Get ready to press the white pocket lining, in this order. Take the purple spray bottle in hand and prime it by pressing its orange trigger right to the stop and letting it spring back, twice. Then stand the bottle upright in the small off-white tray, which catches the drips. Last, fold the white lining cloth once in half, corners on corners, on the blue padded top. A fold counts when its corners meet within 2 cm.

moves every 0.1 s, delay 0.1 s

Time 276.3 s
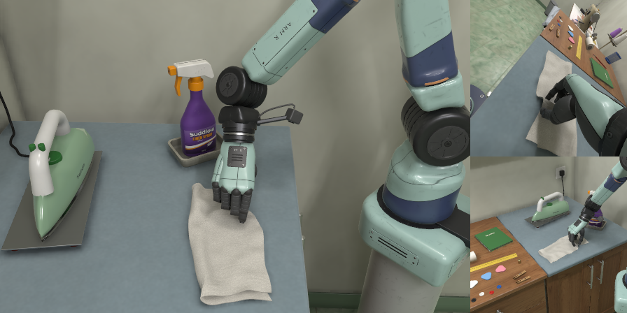C535 R505654425500600502490502401008t515530625i515562626m506544574r491540566l479539560e565529448

R500500497t500505500i501494500
Rt499505500i500494500
Rt499505500i500494500
Rt500505500i501494500
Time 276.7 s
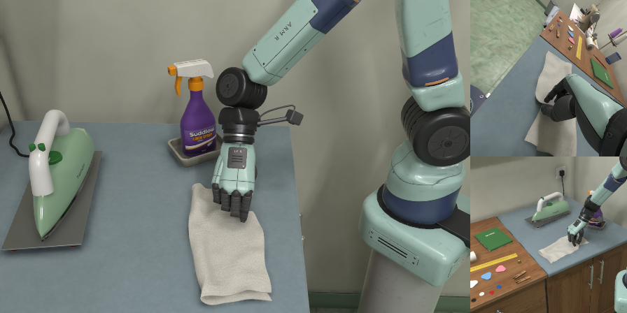C535 R505654424500600502490502401000t515536625i516555626m506544574r491540566l479539560e565529447

Rt500506500i501493499
Rt500506500i501493498
Rt500508499
Rt501507498
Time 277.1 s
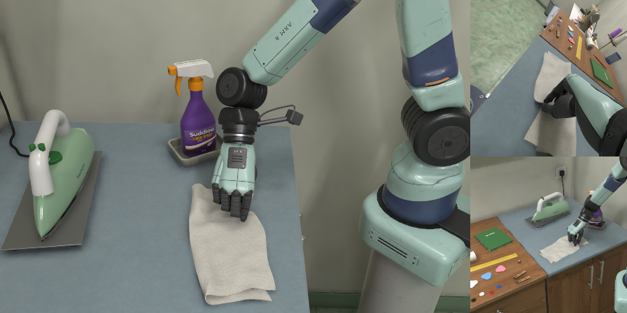C535 R505654424500600502490502401000t514538626i516553626m506544574r491540566l479539560e565529447

Rt502515494i503486495m500500498r499501498l500500498
Rt503522491i504478491m500500497r500500497
Rt503525490i504477490m500500497l501500497
Rt502527490i503478490m500500497r500500497
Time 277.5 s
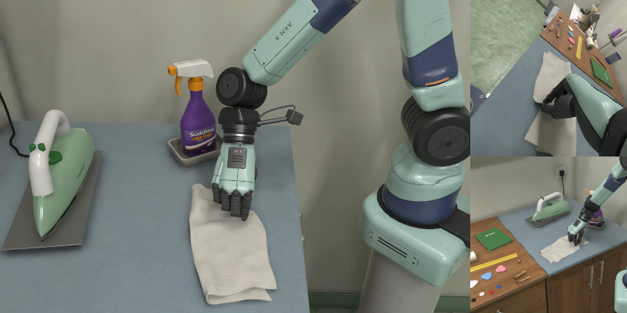C535 R505654424500600502490502401000t516537626i518551626m506544572r490540563l479539558e565529447

Rm500500497r500500497l501501498
Rm500500497l500500498
Rm500500497r500500497l500500498
R500499500m500500497l500500498
R499497500m500500497r500501497l500501498
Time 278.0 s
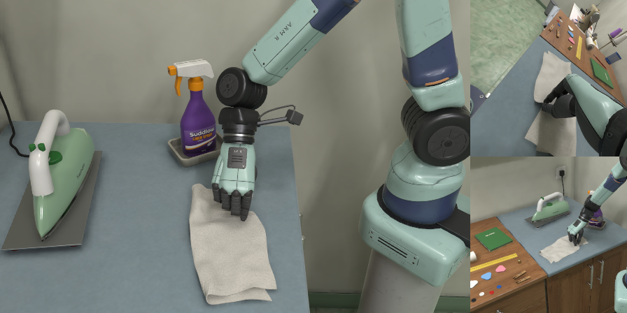C535 R505654424500600502490502401000t515538626i516552626m506544568r490540560l479540555e565529447

R497496500m500500497l500501498
R495495501m500500497l500501498
R492495501m500501498r499501499l500501498
R491496501
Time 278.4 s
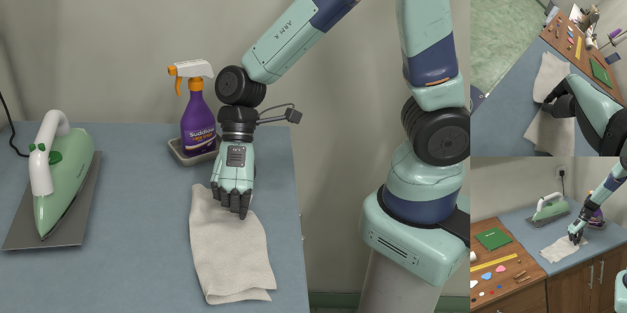C535 R504653424500600502490502401000t515539626i516552626m506544564r491541557l478541552e565529447

R490498500m500501499r499501499
R491499500r500501499
R493500500
Rr500502499
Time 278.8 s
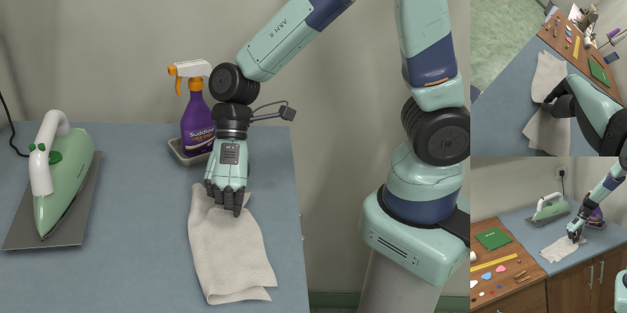C535 R501652424500600502490502401000t515539626i516552626m506545563r490542556l478542551e564530447

hold
hold
hold
R500501497
R501503495
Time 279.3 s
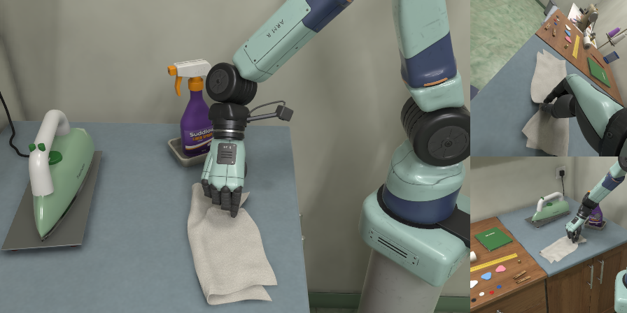C535 R500652424500600502490502401000t515539626i516552626m506545563r490543556l478542551e563530447

R501504492
R501504491
R501503489
R501502490
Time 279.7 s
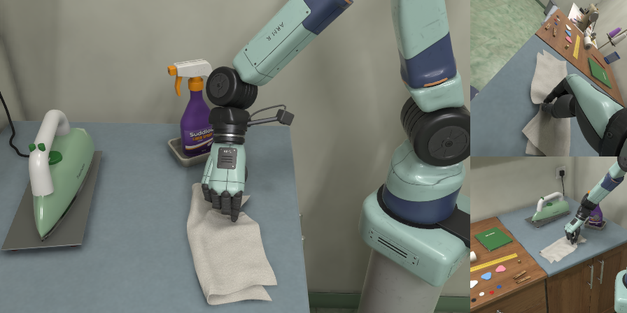C535 R501653422500600502490502401000t515539626i516552626m506545563r490543556l478542551e563530447

R501501492
hold
hold
hold
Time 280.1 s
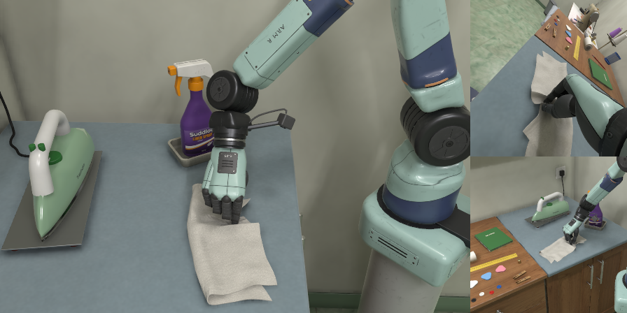C535 R501653419500600502490502401000t515539626i516552626m506545563r490543556l478542551e563530446

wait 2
R500499503t502521492i504480492m500500501r500499501
R500499506t501505497i501498498m500499505r500498503l501498502
R500499509t500485499i499517501m500499509r500499505l501498505
R500499509t500480499i498523501m500501508r500498506l501498508
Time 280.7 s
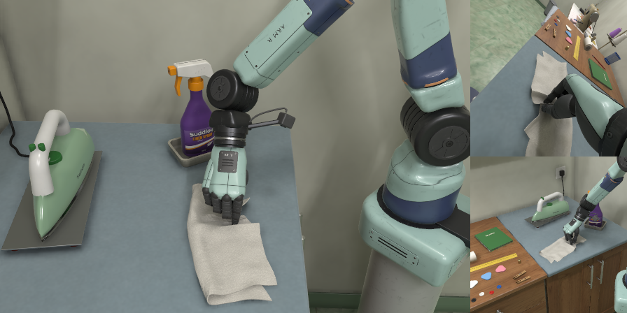C535 R501653420500600502490502401000t515536625i517552626m506544565r490542557l479540552e563530446

R500499509t500479499i498525500m500500506r500499504l500499506
R500498507t500488499i499514498m500499504r500500502
R501495506t500496500i500505499r500500502l500500502
R501492505r500500502
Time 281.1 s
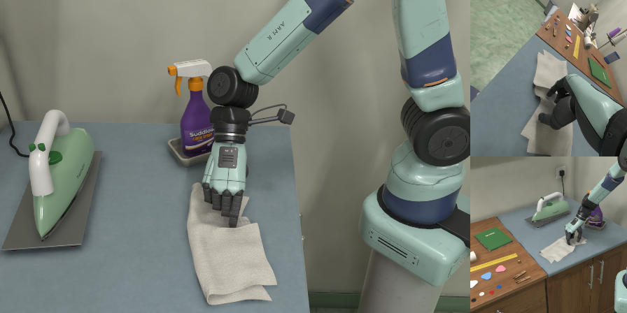C535 R501653423500600502490502401028t515517624i515576625m507543574r490541563l478539559e563530447

R500487505r500500502
R500483505r500500502
R500478505
R500476504r500499501
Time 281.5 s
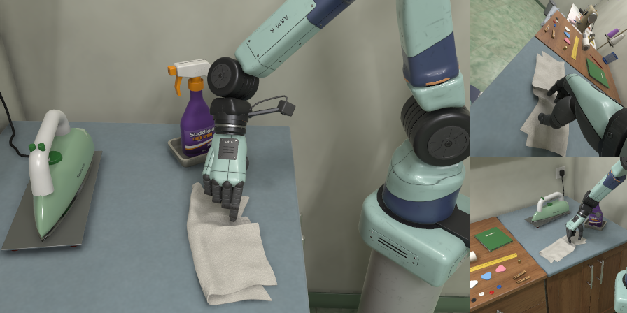C535 R501648425500600502490502401028t515517625i515577626m507543574r490541565l479539560e567528447

R500482503
hold
hold
R500499500
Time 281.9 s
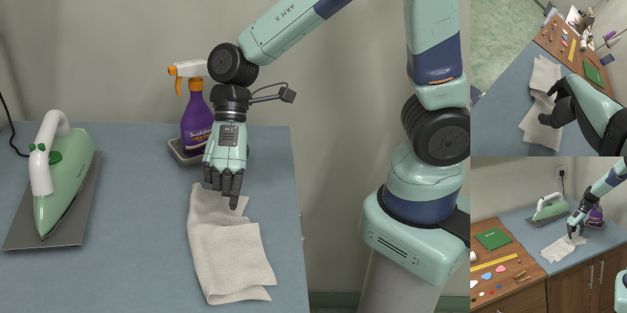C535 R501643425500600502490502401028t515517625i515577626m507543574r490540566l479539560e570527447

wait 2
R500500502499504500500t500495500i500505500
R499501503499509500500
R499502505499516500500
R498503506499520501500
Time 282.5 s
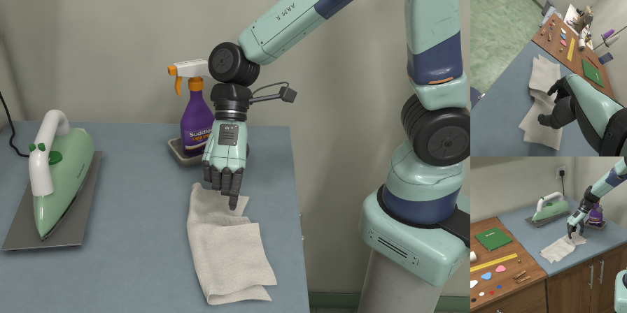C535 R501643426500600501487501401033t515514625i515580626m506543574r490540566l479539560e571527447

R498502507499523501500
R498503507499523501500
R498503508499524501500
R497503508499524501500
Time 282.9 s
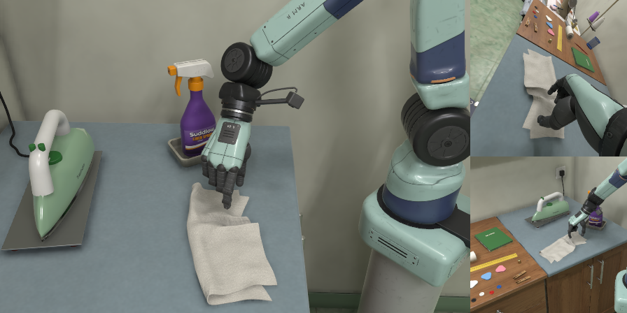C535 R500644428499600500461500408035t515512625i515581626m506543574r490540566l479539560e576526447

R498503508499524501500
R498502507499524501500
R498503507499524501500
R498503507499524501500
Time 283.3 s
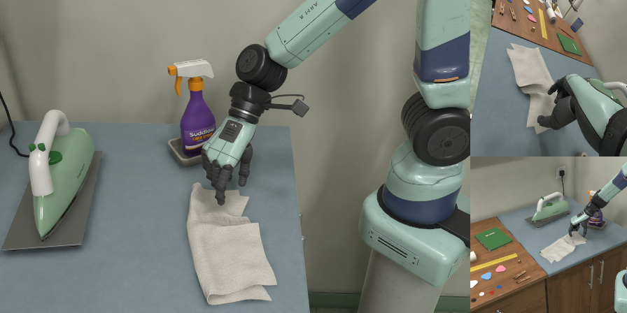C535 R499645430499600499437498422035t515512625i515581626m506543574r490540566l479539560e580525447

R498503507499524501500
R498503507499524502500
R498503507499524502500
R497503507499524502500
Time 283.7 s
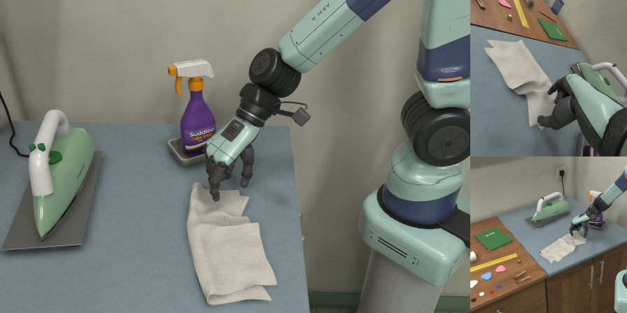C535 R499646433497600498419496442035t515512625i515581626m506543574r490540566l479539560e584524446

R498507506499522501500
R498512506499519500500
R499518505500514500500
R500520503
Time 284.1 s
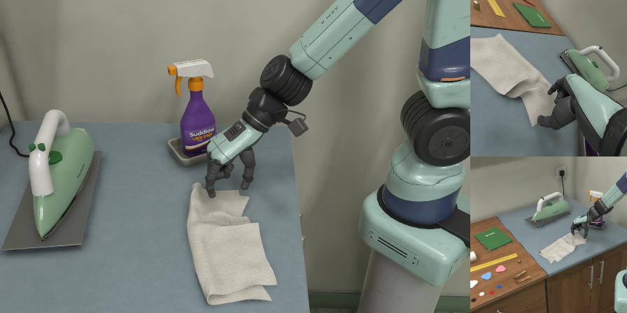C535 R498648435495600498407495463035t515512625i515581626m506543574r490540566l479539560e584524446

R501516501
hold
hold
hold
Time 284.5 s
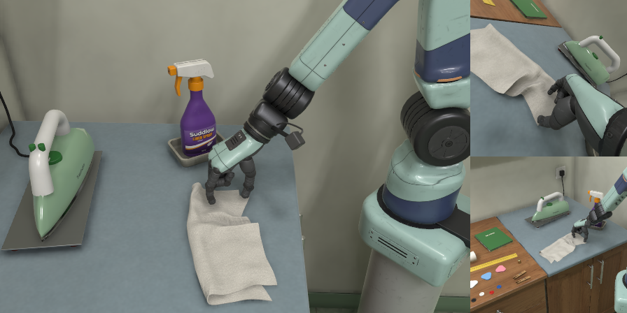C535 R498653435495600498406495467035t515512625i515581626m506543574r490540566l479539560e580525446

hold
hold
R499501500
R499504501
R499505501
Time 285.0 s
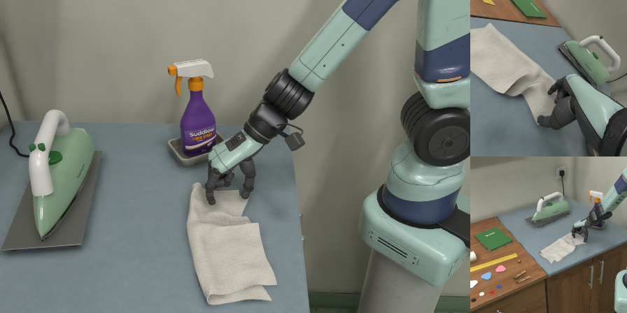C535 R498653435495600498406495467035t515512625i515581626m506543574r490540566l479539560e580525446

hold
R500503500
R500502501
R499501502
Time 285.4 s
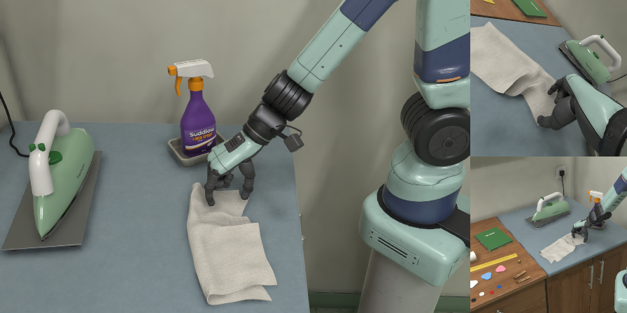C535 R497654435495600499406495467036t515512624i515581626m506543574r490540566l479539560e579525446

R497499504
R495499505
R493499506
R493499506
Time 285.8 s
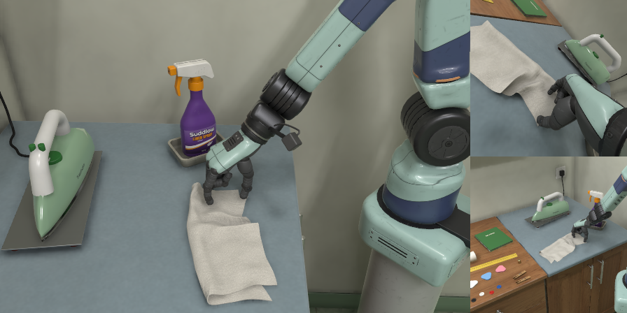C535 R496654436495600499406495467036t516511625i515581626m506543574r490540566l479539560e578526447

R493499506
R494500505
R496500503t499501499
hold
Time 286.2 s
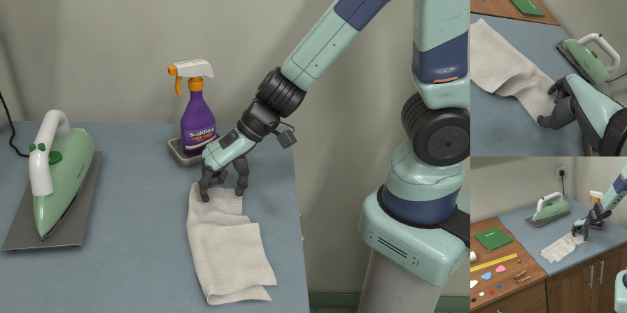C535 R494654438495600498406495467036t515512625i515581626m506543574r490540566l479539560e576526447

hold
hold
Rt500500501
hold
R500492500t500511501i500488500
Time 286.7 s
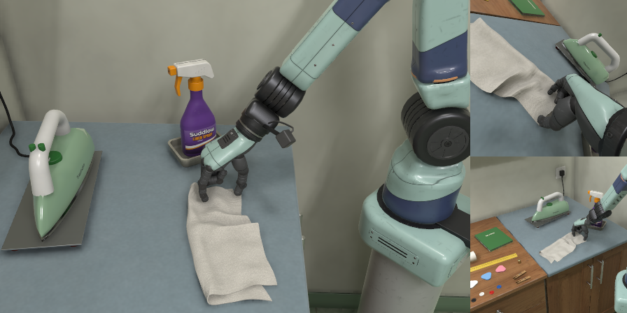C535 R494654438495600498406495467035t515512624i515581626m506543574r490540566l479539560e576526447

R500479500t501507499i501493499m500500499l500500499
R501469498500496500500t501515498i501486498m500500497r500500497l501500497
R503468494500490500500t502522495i503480495
R506476490501484499500t500501500i500498500m500500501r500500501l500500501
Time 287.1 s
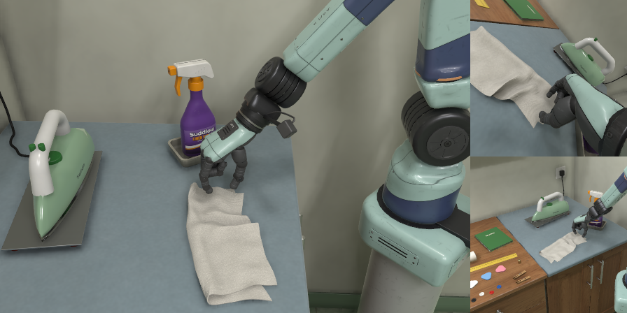C535 R494646437495600498407494464012t516528623i516566624m507543572r490540564l479539558e584524447

R508487487501479499500t499497501i499502501l500500502
R509495486501476498500t499490503i498509503r500500502
R509499485501475499500i499504501
R509500485501474499500
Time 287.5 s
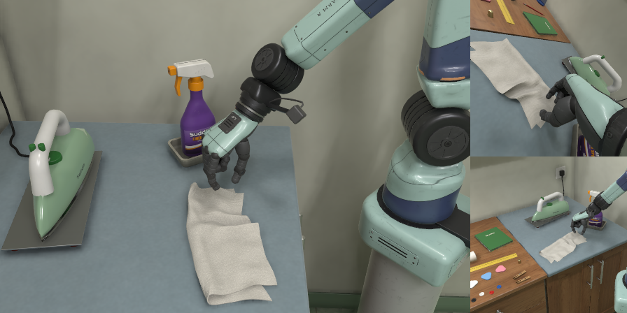C535 R497643433497600498419496442018t515524625i515569625m507543574r490540566l479539560e585524447

R509501484501474499500
R509501485501474499500
R509501484501475499500
R509501485501475499500
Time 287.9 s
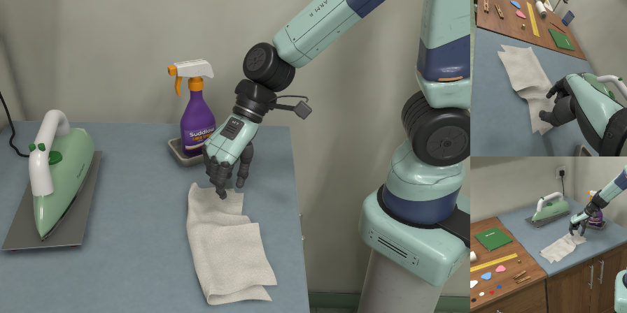C535 R500643428498600499439498421018t515523625i515570625m507543574r490540566l479539560e582525447

R509501484500475498500
R508501485500476498500
R507501487500479499500
R505500491501485499500
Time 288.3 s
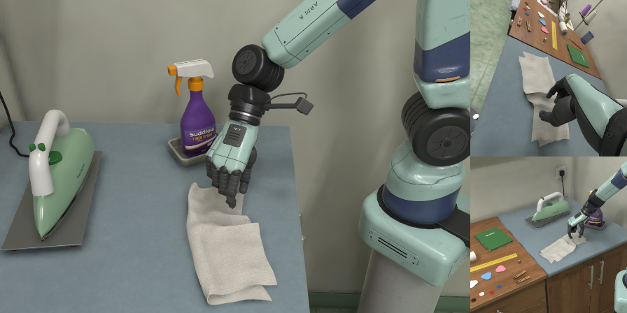C535 R503643423499600499462499407018t515523625i515570625m507543574r490540566l479539560e578525447

hold
R501500498500496500500
hold
hold
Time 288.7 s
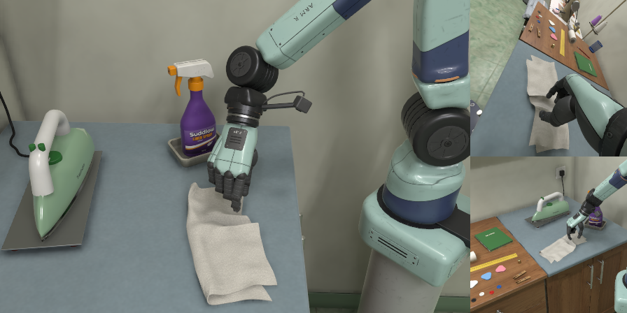C535 R504643422500600500469500405018t515523625i515570625m507543574r490540566l479539560e577526447

hold
R499500503500505500500
R497501507500510500500
R494501511500516500500
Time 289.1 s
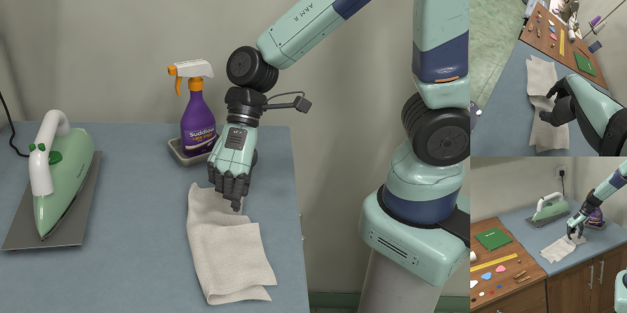C535 R504643422500600500467500405018t515523625i515570625m507543574r490540566l479539560e577526447

R492502515499520500500
R492503517499522500500
R491503518499524501500
R491503518500524501500
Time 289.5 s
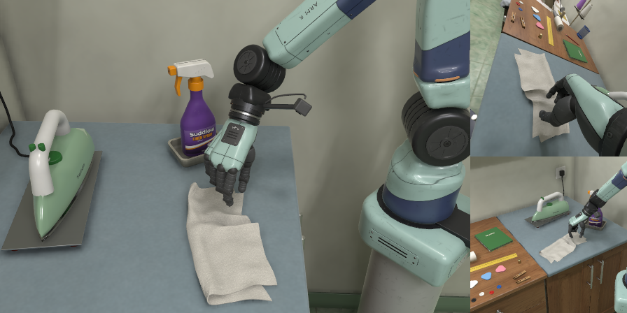C535 R501644428499600499445499416018t515523625i515570625m507543574r490540566l479539560e579525447

R491502518500524501500
R491502518500524501500
R491502518500524501500
R491503518500524501500
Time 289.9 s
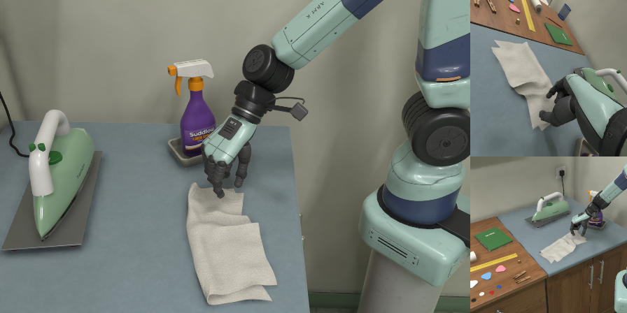C535 R498645433498600499425498434018t515523625i515570625m507543574r490540566l479539560e582525447

R491502518499524501500
R491502517499524501500
R491503517499524501500
R491509515500522501500
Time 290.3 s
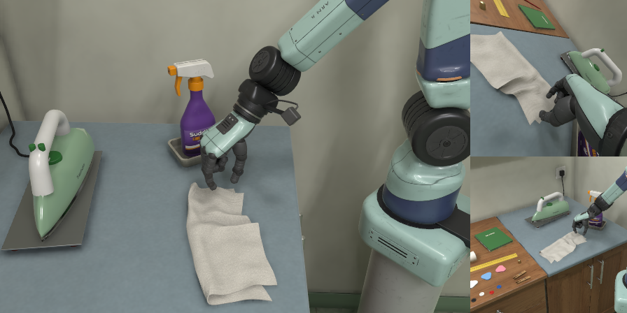C535 R495646439497600498410497457018t515523625i515570625m507543574r490540566l479539560e583525447

R492515514500519500500
R495520510500513500500
R498521506
R500515502
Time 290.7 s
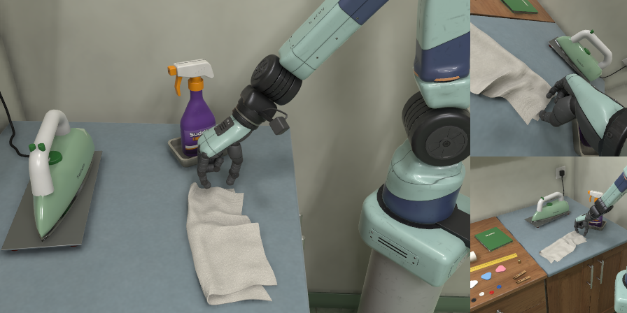C535 R492651443496600498404496473018t515523625i515570625m507543574r490540566l479539560e578525448

hold
R500503500
hold
hold
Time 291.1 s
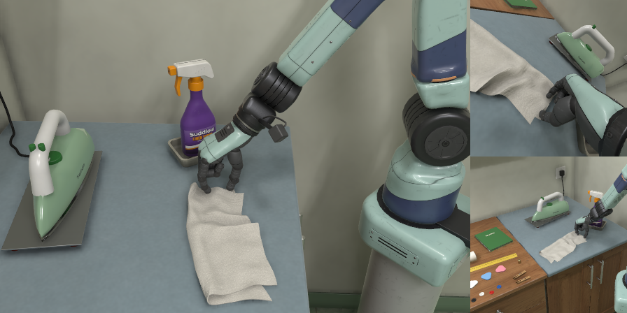C535 R493653443496600499404496474018t515523625i515570625m507543574r490540566l479539560e576526448

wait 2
R500501501
R500503502
R500505503
R500506502
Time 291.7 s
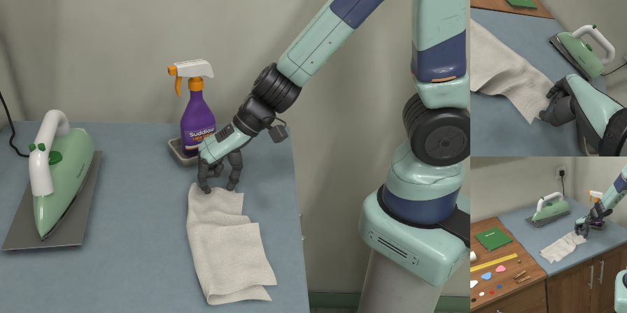C535 R493654443496600499404496473018t515523625i515570625m507543574r490540566l479539560e575526449

R500506501
R500505501t499501500
R500503501
R500501501t499501500
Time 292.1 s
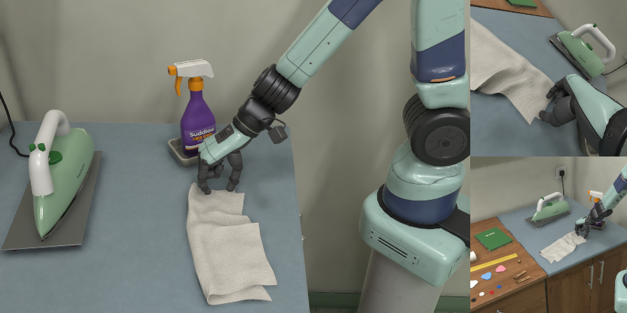C535 R493654443497600499404496474018t515523624i515570625m507543574r490540566l479539560e575526449

R500499501i499500500
hold
R500498501
hold
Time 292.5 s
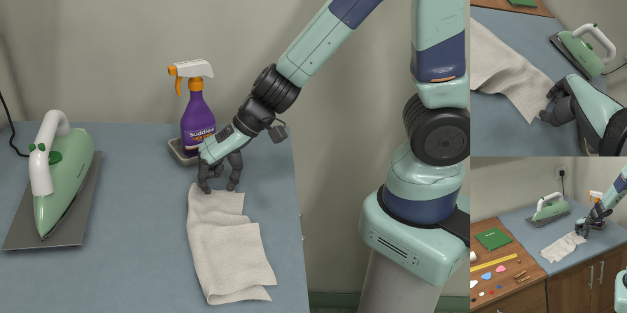C535 R493654443497600499404497474018t516524624i515570625m507543574r490540566l479539560e575526449

hold
hold
R500500500
hold
hold
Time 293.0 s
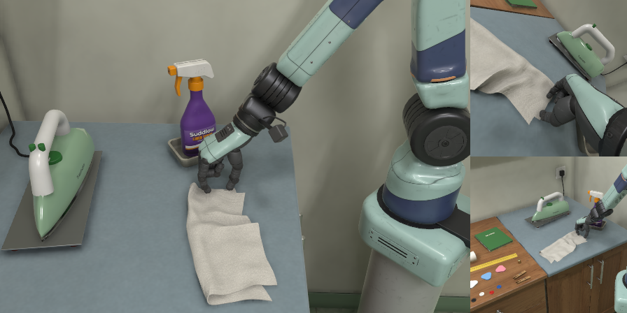C535 R493654444496600499404496474018t515524624i515570625m507543574r490540566l479539560e575526449

R500501500
hold
R500502500
R500502500
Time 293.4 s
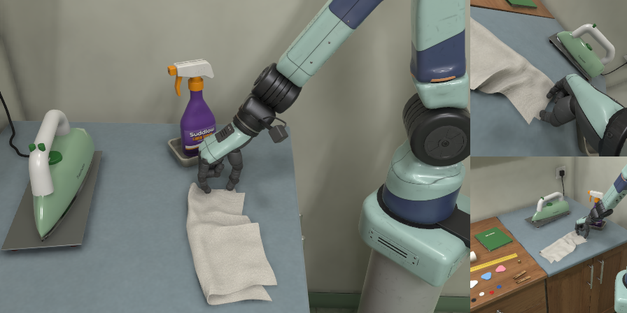C535 R493654444496600499404496474018t515524624i515570625m507543574r490540566l479539560e575526449

R500502500
R500502500t501500500
hold
R500502500
hold
Rt501499500
Ri501500500
